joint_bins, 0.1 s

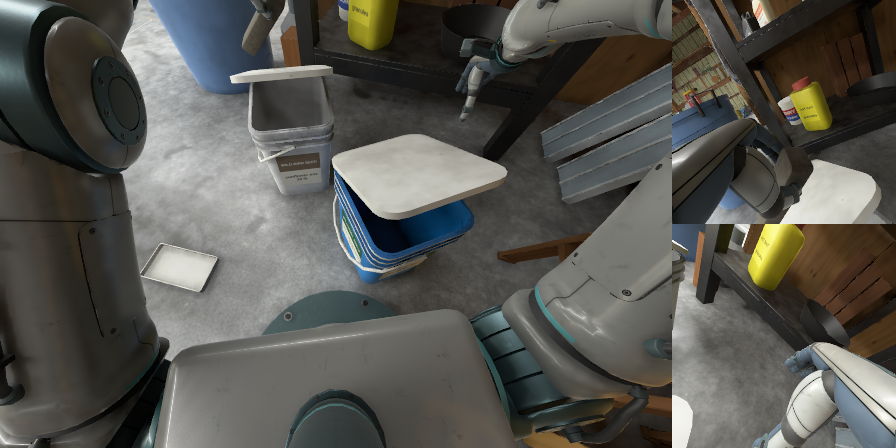R joints 158 12 -17 92 1 -31 11, 606 -394 448, 0 1 -100, 94 -33 0, 93, tips 15 -10 122, 21 103 119, 4 105 123, -13 105 119, -28 101 98. L joints 140 -11 -8 51 62 -48 -14, 750 47 607, 25 -32 -91, -92 22 -33, 34, tips 15 -23 122, 21 -72 123, 5 -72 124, -12 -67 119, -28 -66 108. Torso joints 161. Camera 114 -9 798, 47 -6 -88, -13 -99 0

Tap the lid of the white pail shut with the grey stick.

128 128 128 128 128 128 128 255 128 128 128 128 128 128 128 128 128 128 128 128 128 128 128 126 127 128 124 127 127 133 52 128 128 128 128 128 128 128 128 128 128 128 128 128 128 128 128
